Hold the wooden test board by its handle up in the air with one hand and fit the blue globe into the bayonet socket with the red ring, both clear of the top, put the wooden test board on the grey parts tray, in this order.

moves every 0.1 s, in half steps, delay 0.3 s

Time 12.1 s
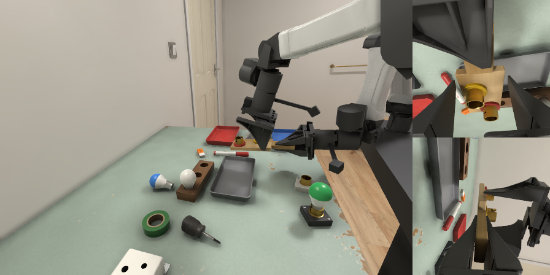C522 R544561373409513539488401505012 L539561380479596516464508407075

R490478512491482495500 L468400488512504510500
R488452519482466490500 L433408486521506515500
R486426527473452486500 L396432479524506518500
R477406527469446486500 L377460473525504520481
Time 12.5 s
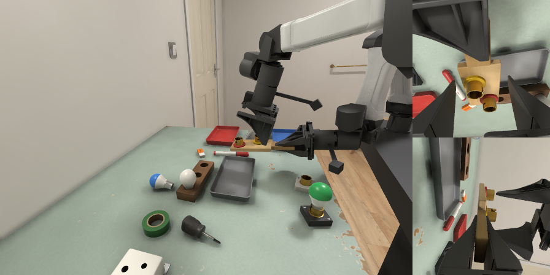C522 R543562373408515535485401505012 L537553378478596518463508408075

R475406526467440484500 L370490475523506520500
R479416527470440481500 L372514474522508517500
R481428528472440477500 L373524476524508518500
R482436530474440475500 L373536478524508518500
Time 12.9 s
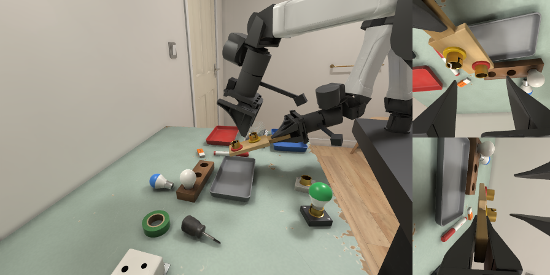C522 R541555378406535499465407511012 L517548374469590531458516411056

R484428533472438477500 L375554477520508517500
R481424536470438481500 L380568476519508514500
R483430537471438479500 L380572476519506514500
R489440536472440477500 L377568477520506517500
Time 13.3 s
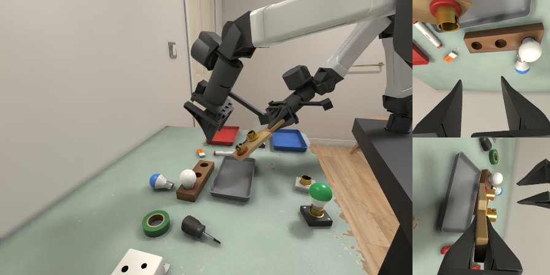C522 R541549383426552457440420508012 L493550370459578547451524416056

R495446532473450479500 L378566482521506519500
R501452525475462486500 L384564483521506519500
R501462517481478494500 L405558484518506516500
L429550487513506512500
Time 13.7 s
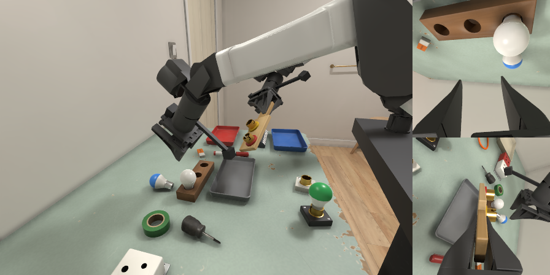C522 R539540389457552426426433495012 L471562366454568557445529422056

L457534491
hold
L491514495
hold
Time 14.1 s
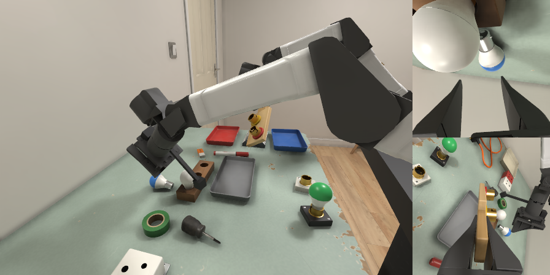C522 R540537391466550420424436492012 L458570364450558564440531426056

L499516502
L496536505498502499500
L489554507496500501500
L486564510496500499500
L489562515497500497500
